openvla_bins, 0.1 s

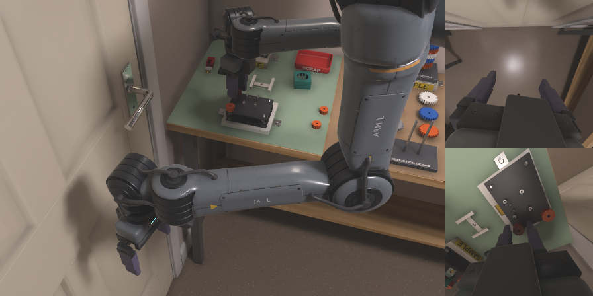R 40 -160 1240, 0 69 72, -59 59 -56, 34. L -145 196 893, 0 69 72, 47 -64 61, 94. Base. Camera 852, 0 -69 -72

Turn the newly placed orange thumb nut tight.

128 125 126 128 119 118 92 128 128 128 128 128 128 255 128 128 128
